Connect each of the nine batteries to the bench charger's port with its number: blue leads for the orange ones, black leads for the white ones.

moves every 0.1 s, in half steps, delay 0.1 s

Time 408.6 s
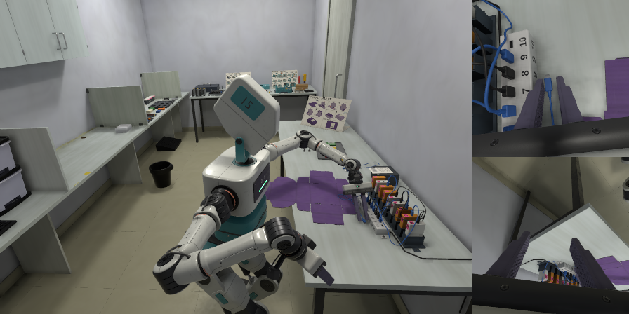C524 R551668401549582531447500585070e450643383 L639716522508584446401514507020e583642612

hold
hold
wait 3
L500492500
L498480501
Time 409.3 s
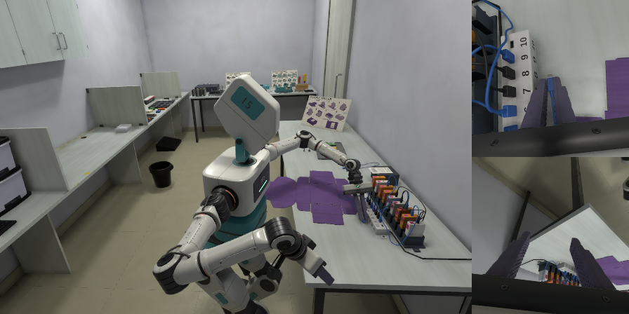C524 R551668401548582531447500585070e450643383 L639716522508584446401514507011e583642612

L500456500
L500434500
L503412501502502499500e496466500
L504398502503504494500e494462501
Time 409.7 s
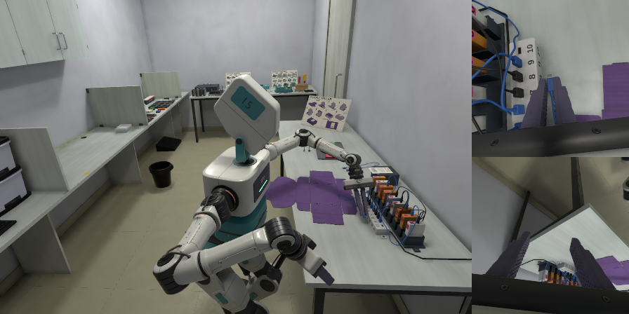C524 R551668401548582531447500585070e450643383 L639707522509584446401514506011e582640613

L509390504506510483500e492464502
L517390509511518471500e491462501
L529396518517528458500e492462498
L543406526524536445500e489468501
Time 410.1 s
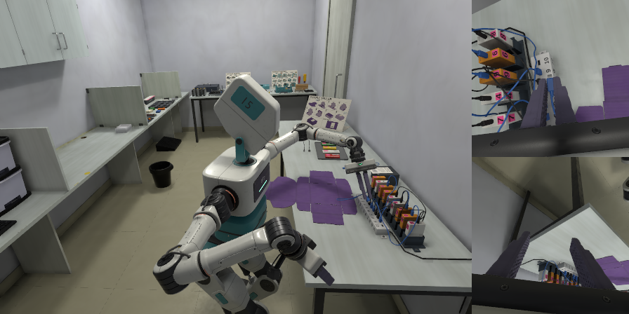C524 R551668401548582531447500585070e450643383 L641683524516584449405527515011e580631614

L559424542531538441500
L568444558535538441500
L571464575538538441500
L570478589543538443500
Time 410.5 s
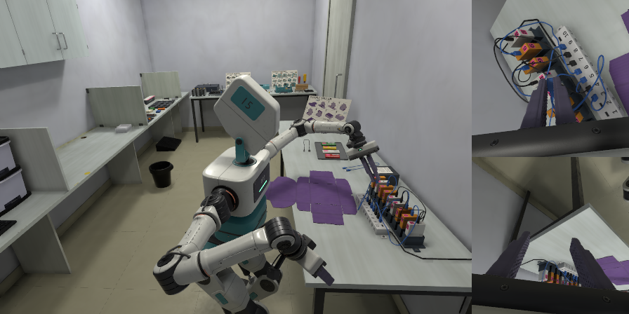C524 R551668401548582531447500585070e450643383 L655665535542582461437557553011e577627616

L567488597548536447500
L565496601552534450500e473514534
L563498602556532452500
L559500600558528453500
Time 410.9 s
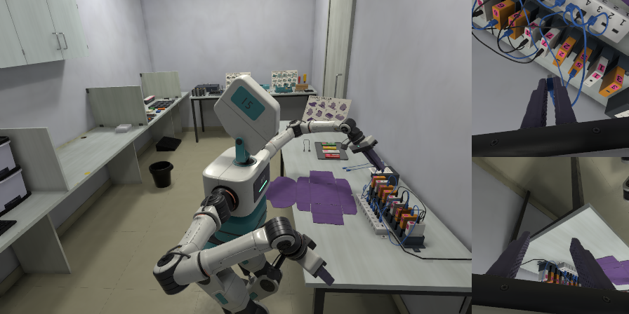C524 R551668401549582531447500585070e450643383 L670663557564572476479547586011e571631624

L551518593558524460500
L541536580554520465500
L528552565541516474500
L514558549528510484500
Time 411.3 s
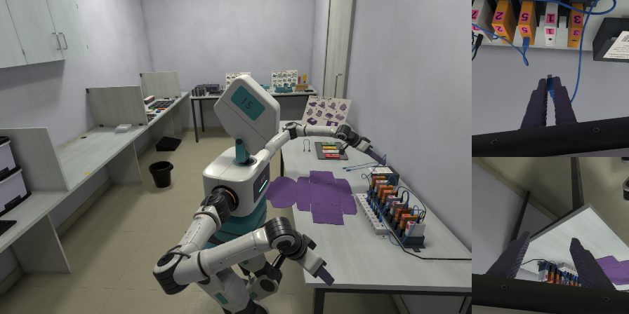C524 R551668401548582531447500585070e450643383 L679667574579560489503514599011e568636628

L505548534516504491500
L503534517
L500518507
L500506504
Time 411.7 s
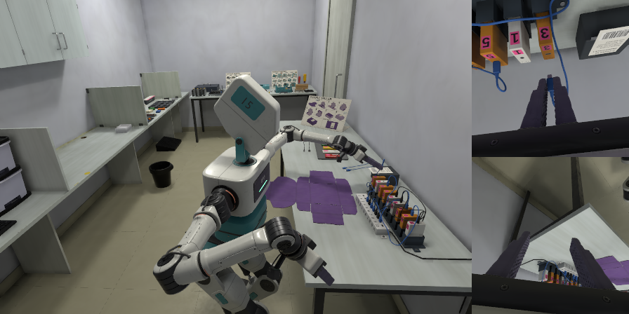C524 R551668401548582531447500585070e450643383 L681677582583555493508500600011e564641631

hold
hold
hold
hold
L500508500
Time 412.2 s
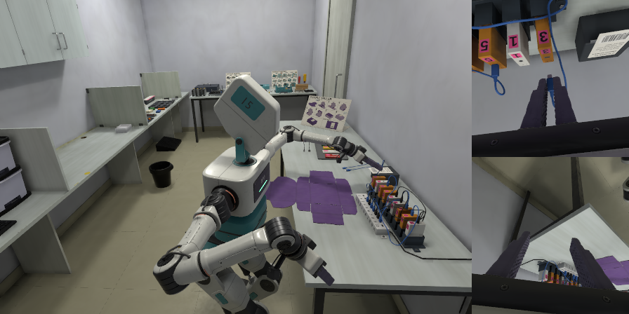C524 R551668401548582531447500585070e450643383 L681678582583555493508500600011e564641631

L500518500
L502528499
L502534499
L500528500
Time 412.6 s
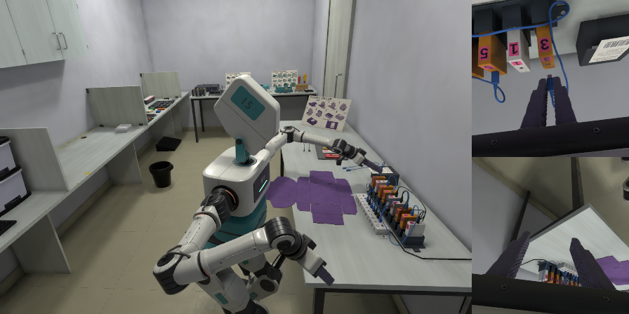C524 R551668401548582531447500585070e450643383 L681682582583555493508500600011e564641631

L499520498
L499516498
L500516500
L501520502
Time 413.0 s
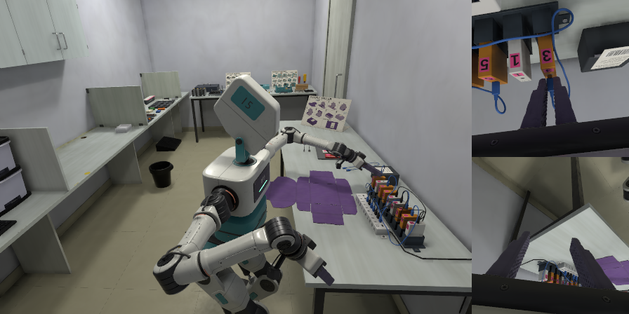C524 R551668401548582531447500585070e450643383 L681686582584554493508500600011e565642631

L499530503502500503500
L499538503
L500544504
L499532503
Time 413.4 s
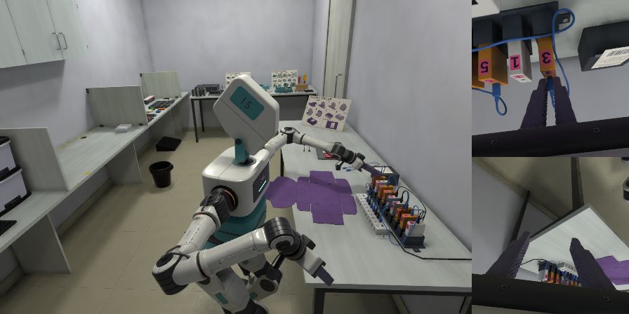C524 R551668401549582531447500585070e450643383 L681687582585552493509500600011e565643631

L499522503
L499506503
L499498503
L500496500
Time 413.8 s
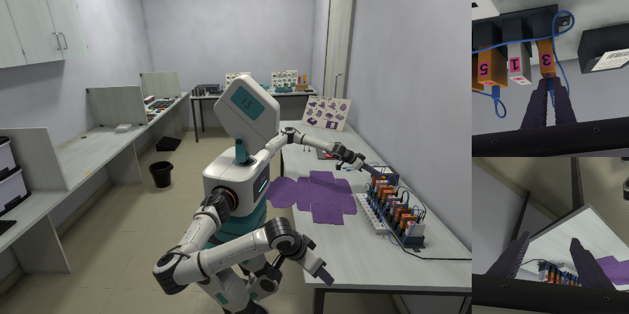C524 R551668401548582531447500585070e450643383 L681688582583555493508500600011e565643631

L500496500500500500500
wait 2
L500498500500500500510
L500498500500500500507
hold
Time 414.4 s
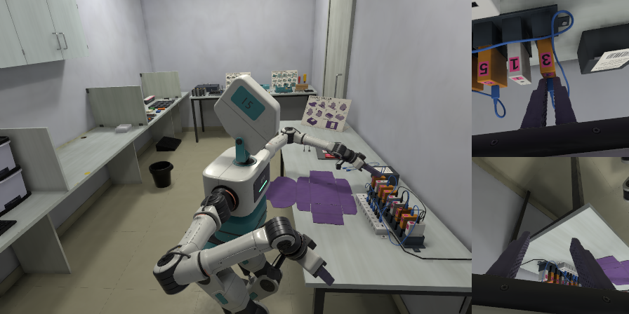C524 R551668401548582531447500585070e450643383 L681688582583555493508500600011e565642631

hold
hold
hold
L497500499
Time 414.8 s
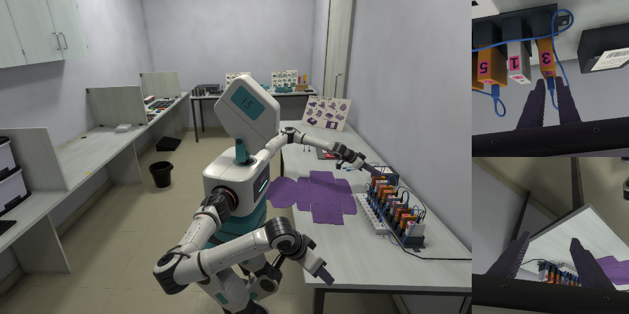C524 R551668401548582531447500585070e450643383 L681687582583555493508500600018e565642631

L491496501
L483488503500500500504
L471476503
L462466501
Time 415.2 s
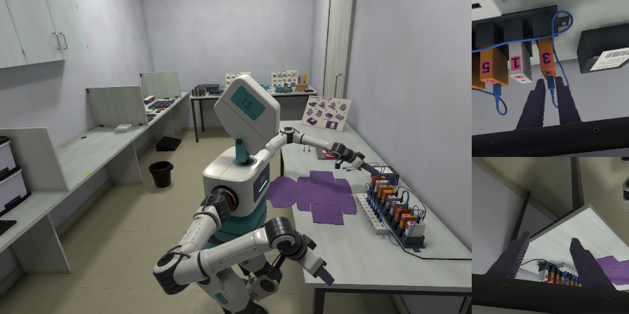C524 R551668401548582531447500585070e450643383 L679686582583555493508500600018e563643632

L453460499496496505500
L449460495488492511500
L443466484475484521500
L440472472465476532540
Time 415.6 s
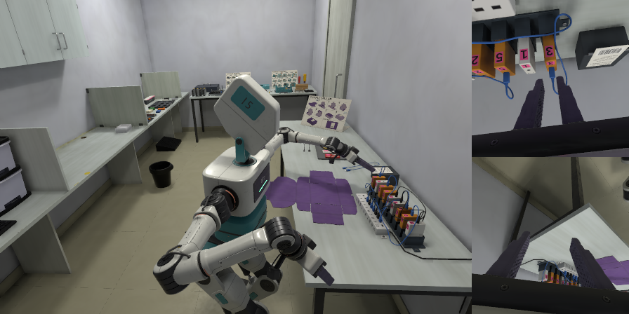C524 R551668401548582531447500585070e450643383 L668677582580559493504507600022e557644636

L437480458456470544500
L431486447449464552500e527460478
L424488440450462558500e530458476
L418484437454462561500e529462474
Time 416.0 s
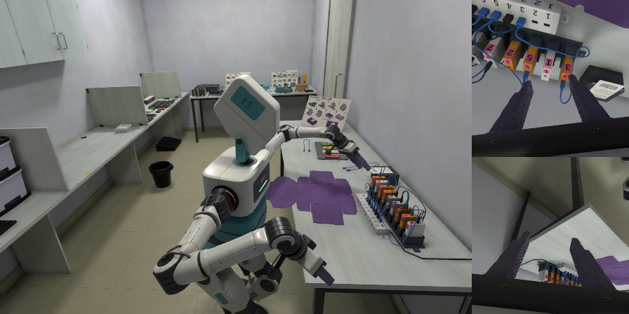C524 R551668401548582531447500585070e450643383 L655673574563577487478533592062e561640633

L408486433457462566500
L404480428461464569500
L394478424467468572500
L391478426473470573500
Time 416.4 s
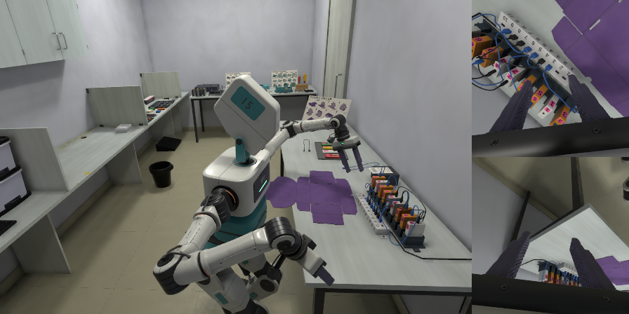C524 R551668401548582531447500585070e450643383 L633669557523593471432537564062e568631626

L397476432477476568500
L410478443482482561500e516482479
L433484460489488545500e512484484
L457488474495492531500e508496491
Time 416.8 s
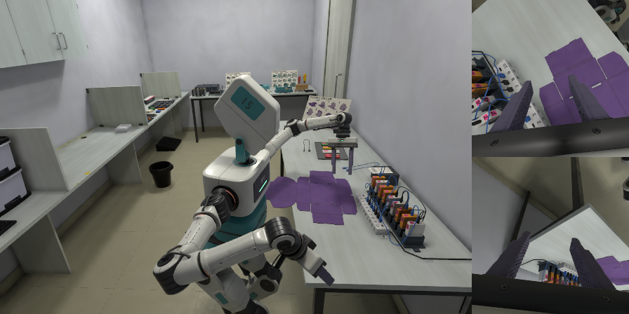C524 R551668401548582531447500585070e450643383 L614665545488590458413511548062e571628623

L479494487
hold
hold
hold
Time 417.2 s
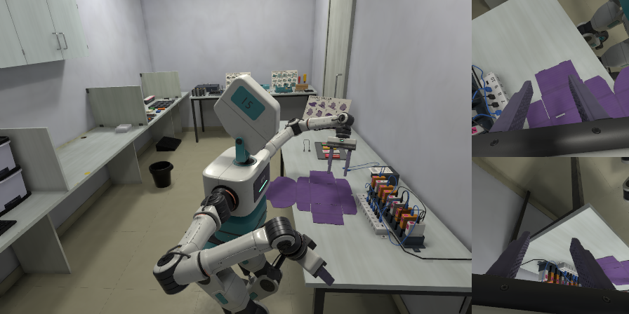C524 R551668401548582531447500585070e450643383 L608663541478587456411500545062e572628622

B499500499
B497500495
B494500488
B491500482
B487500476
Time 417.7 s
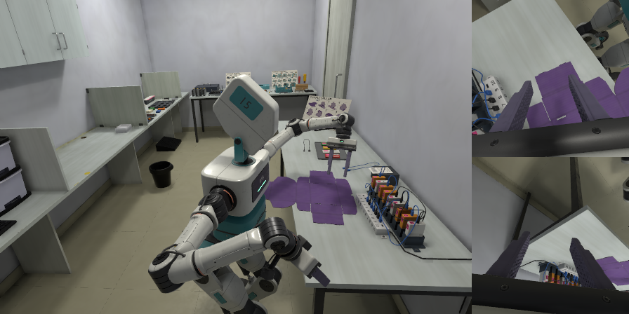C524 R547668400549582530449500586070e447643384 L607663539476587456412500547062e573628621

B484500471
R497500499 B481501465
L499500498 B478501459
B475501454
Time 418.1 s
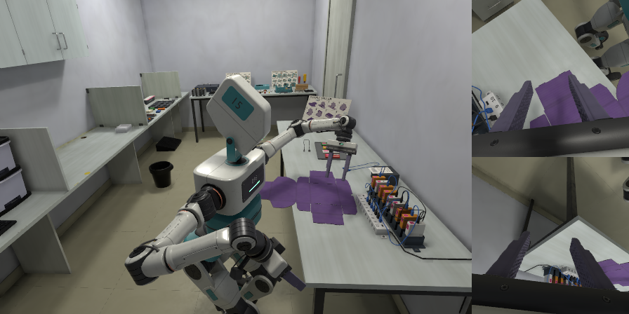C524 R528668398552582525457500590070e429643391 L602663530472587459417500556062e576628615

B473501449
B470502444
B468502440
R498498501 B465502436
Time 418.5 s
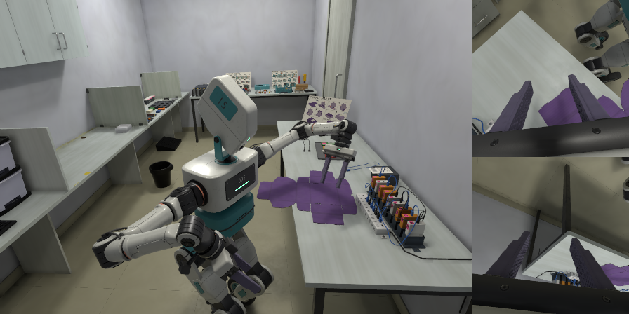C524 R497668398555582516472500596070e399643406 L591663517466587464427500568062e579628605

B463502432
B462502429
L500500500 B461503426
R500500500 B459503423
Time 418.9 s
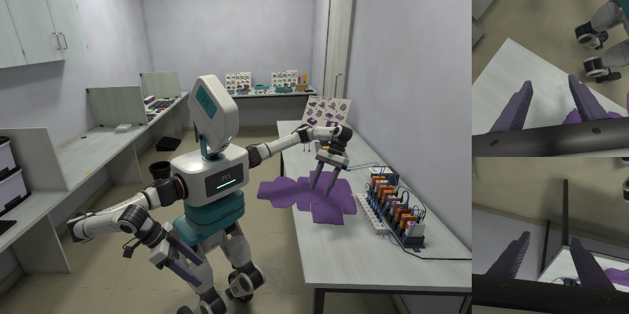C524 R457668406557582504493500600070e364643434 L574663502459587472443500582062e581628591

L500500500 B457503421
R498500501 L500498500500500500500 B456503419
B456504417
L500500500 B456504416
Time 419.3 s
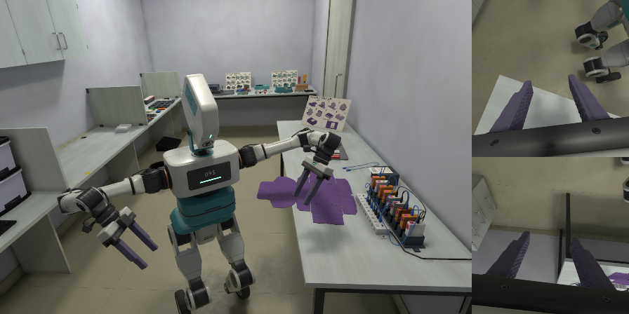C524 R408668429556582488521500598070e324643487 L548663489453587485468500595062e579627571

B455504416
B455503416
B455503416
B456503417
